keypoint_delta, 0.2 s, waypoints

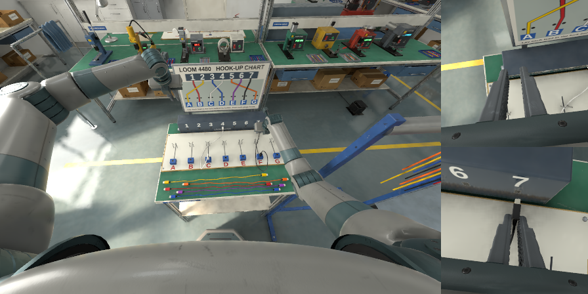R 260 753 662, -3 87 50, 100 0 7, 11. L -236 478 651, -4 88 47, 100 0 7, 19. Base. Head 0 54. Camera 1594, 0 82 58, 100 0 0

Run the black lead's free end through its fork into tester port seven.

R499494514509500501487500499 L500500500501500502501500502 B500500500 E500500
